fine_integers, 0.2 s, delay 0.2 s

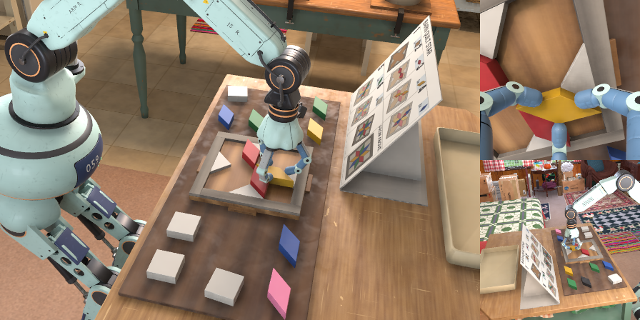R 540 -83 40, -1 -2 -100, 65 -76 1, 41, tips 0 -30 133, 23 13 132, -25 14 133. Base. Camera 639 -948 750, -16 77 -62, 97 23 4
54004,-8320,4007,29324,10802,-242,4063,0,-3001,13275,2299,1308,13238,-2505,1356,13262,0,0,0

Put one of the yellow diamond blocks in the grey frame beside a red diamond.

54012,-8326,4028,29323,10801,-235,4072,0,-3113,13276,2430,1404,13263,-2575,1369,13240,-6,3,-1
